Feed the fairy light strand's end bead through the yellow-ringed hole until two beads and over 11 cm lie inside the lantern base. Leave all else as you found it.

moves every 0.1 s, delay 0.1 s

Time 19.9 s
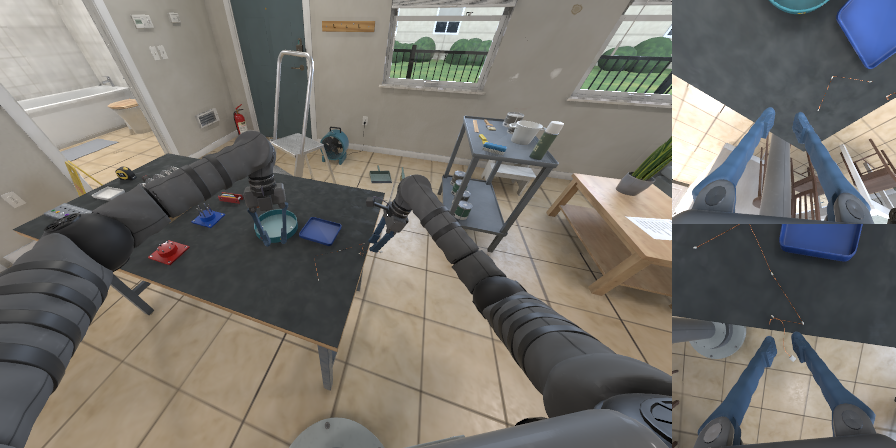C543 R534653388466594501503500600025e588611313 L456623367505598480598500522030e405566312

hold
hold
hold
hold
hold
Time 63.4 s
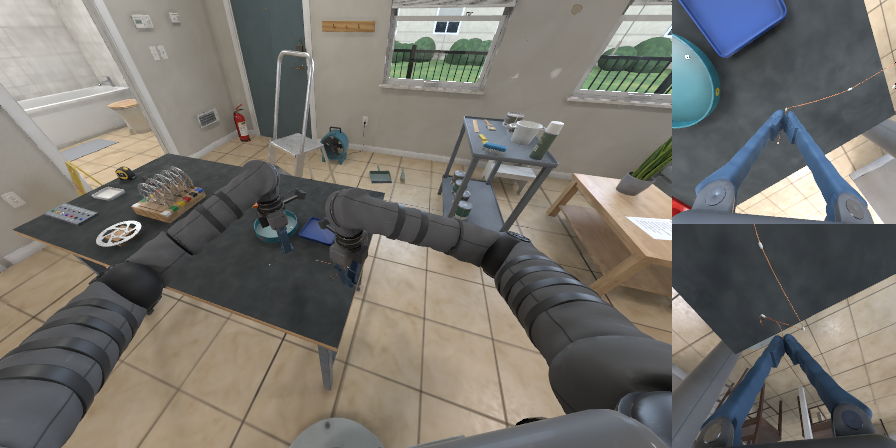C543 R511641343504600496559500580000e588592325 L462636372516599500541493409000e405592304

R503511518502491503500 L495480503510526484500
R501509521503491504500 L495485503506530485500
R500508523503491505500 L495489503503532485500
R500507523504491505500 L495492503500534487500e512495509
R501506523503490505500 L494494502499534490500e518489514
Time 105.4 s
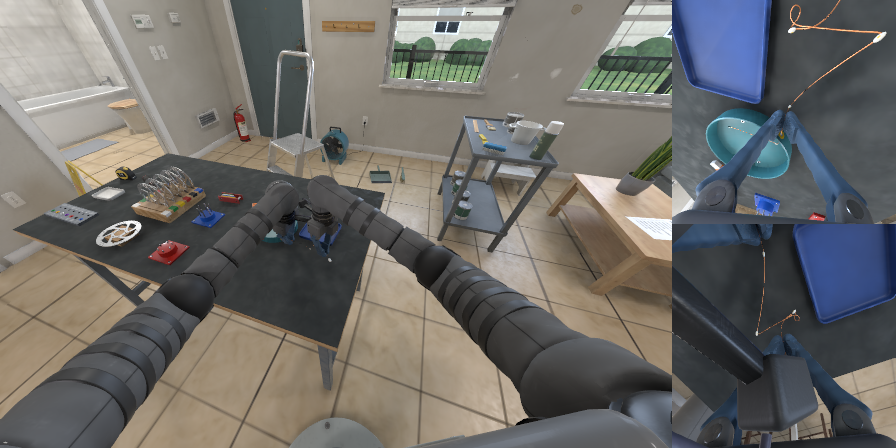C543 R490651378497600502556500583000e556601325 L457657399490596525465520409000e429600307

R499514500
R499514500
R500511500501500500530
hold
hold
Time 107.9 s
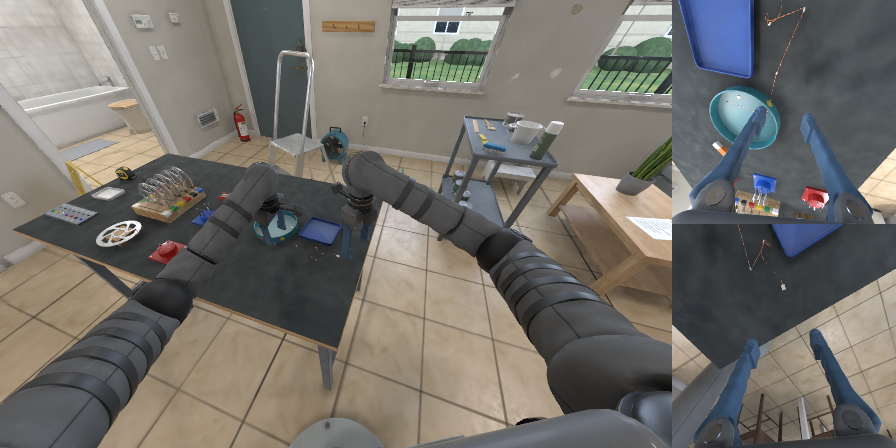C543 R517629366499600501566500575080e588588326 L446637387494598520460515410071e414601303

R501499499 L470474470493505499500e456478494
L477480477494504500500e460474496
L487489485e475480498
hold
L498500498498500499500
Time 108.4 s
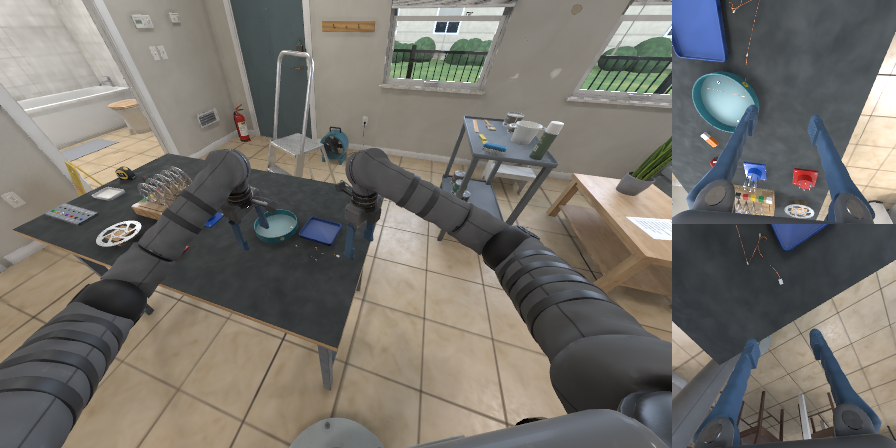C543 R518628366500600500566500575080e588587327 L436628377495599513455509411080e400593301

R500500500 L500500500
hold
hold
hold
hold
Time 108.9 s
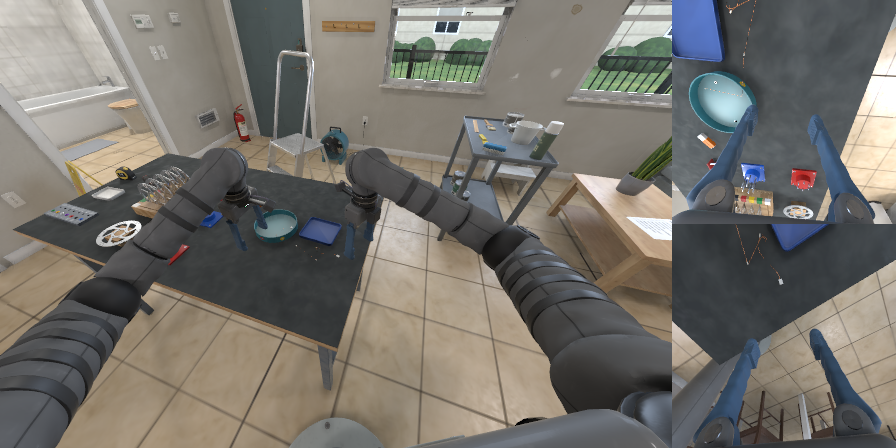C543 R518628366500600500566500575080e588587327 L436628376496599511455509411080e400593301

hold
hold
hold
hold
hold
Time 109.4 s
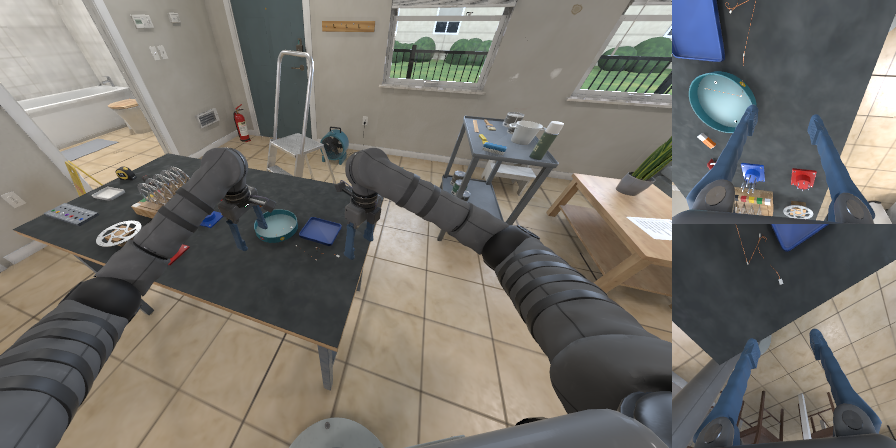C543 R518628366500600500566500575080e588587327 L436628376496599511455508411080e400593301

hold
hold
hold
hold
hold
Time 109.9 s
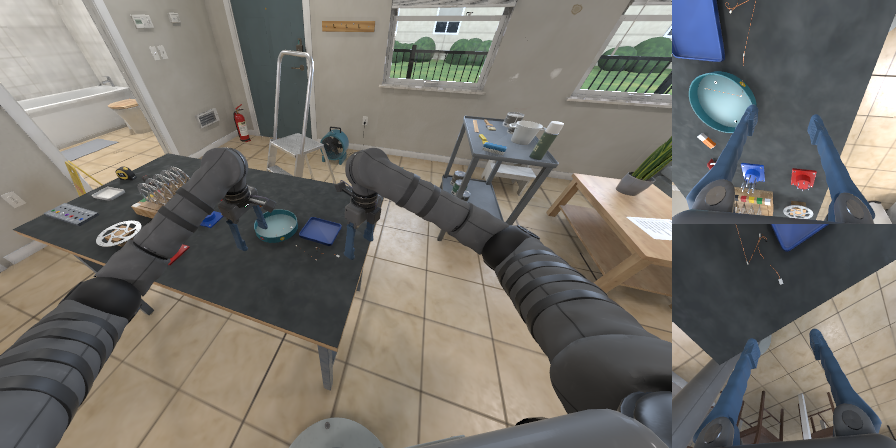C543 R518628366500600500566500575080e588587327 L436628376496599511455508411080e400593301

hold
hold
hold
hold
hold
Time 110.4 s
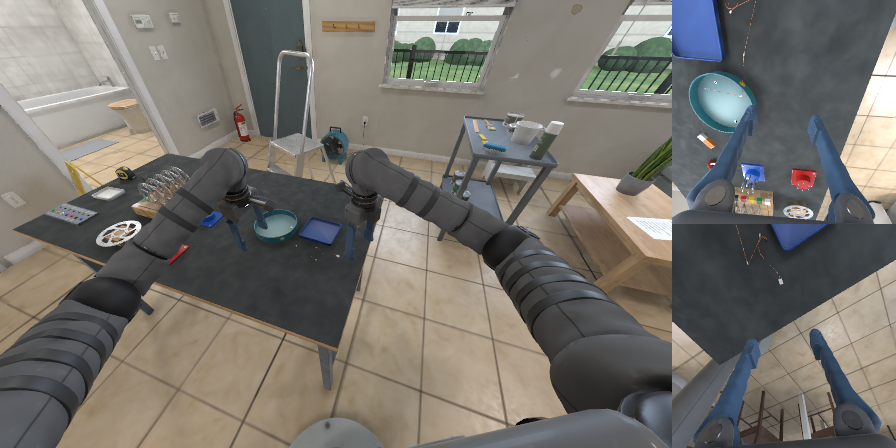C543 R518628366500600500566500575080e588587327 L436628376496599511455508411080e400593301

hold
hold
hold
hold
hold
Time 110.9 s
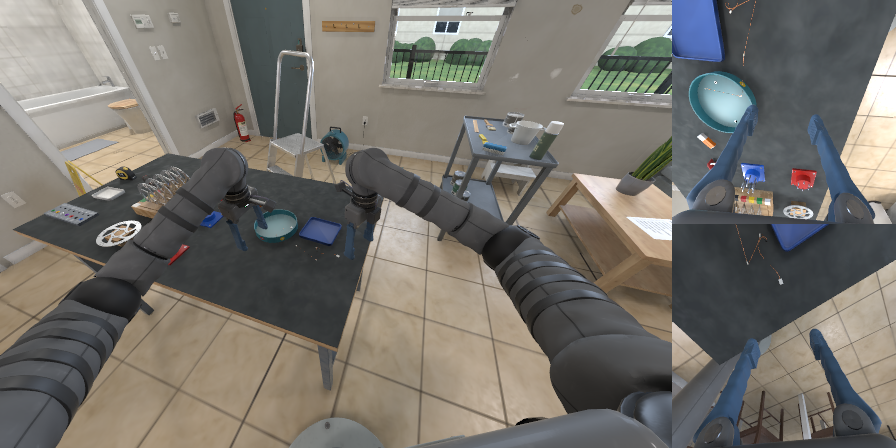C543 R518628366500600500566500575080e588587327 L436628376496599511455508411080e400593301

hold
hold
hold
hold
hold
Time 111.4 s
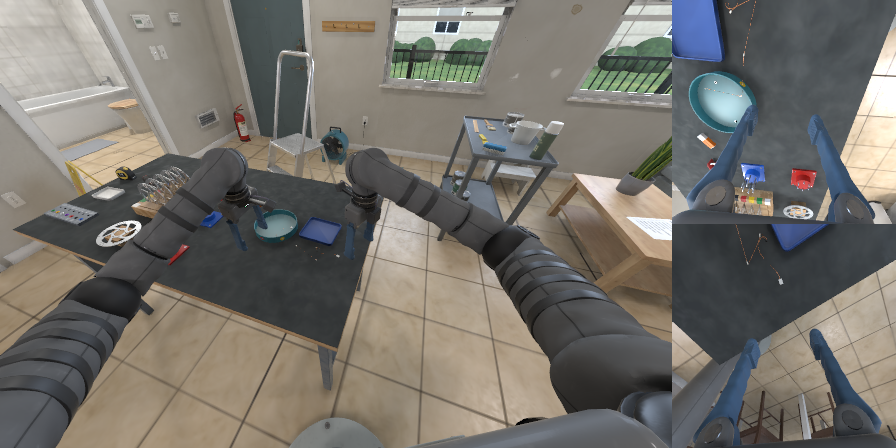C543 R518628366500600500566500575080e588587327 L436628376496599511455508411080e400593301

hold
hold
hold
hold
hold
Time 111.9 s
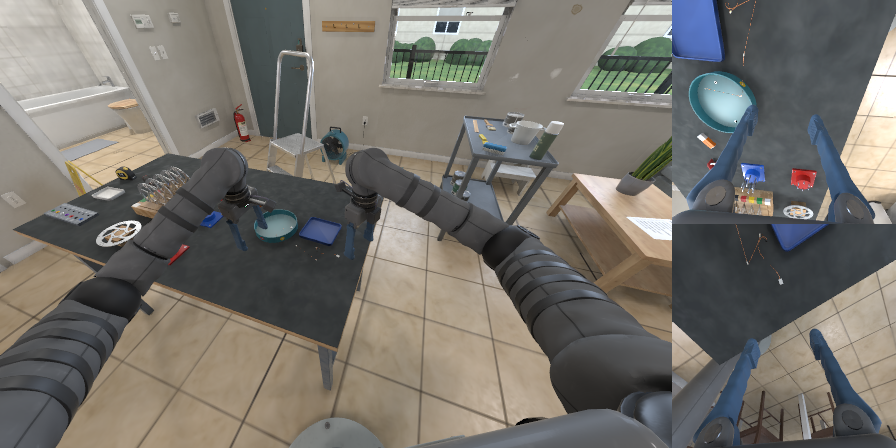C543 R518628366500600500566500575080e588587327 L436628376496599511455508411080e400593301

hold
hold
hold
hold
hold
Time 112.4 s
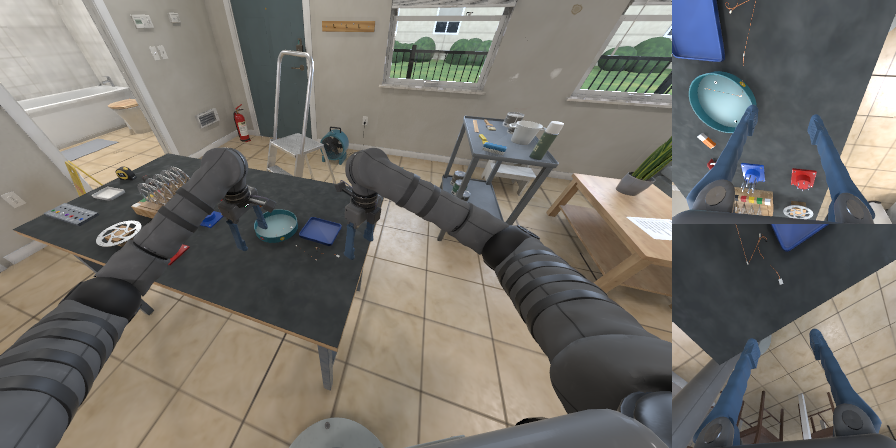C543 R518628366500600500566500575080e588587327 L436628376496599511455508411080e400593301

hold
hold
hold
hold
hold
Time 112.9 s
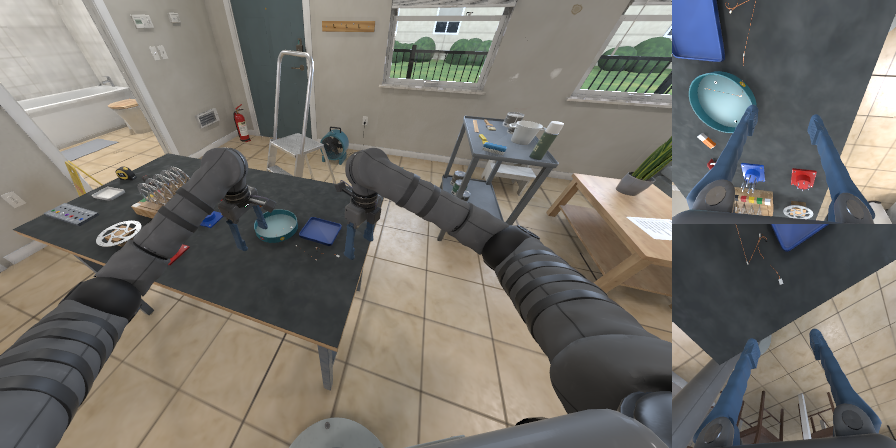C543 R518628366500600500566500575080e588587327 L436628376496599511455508411080e400593301

hold
hold
hold
hold
hold
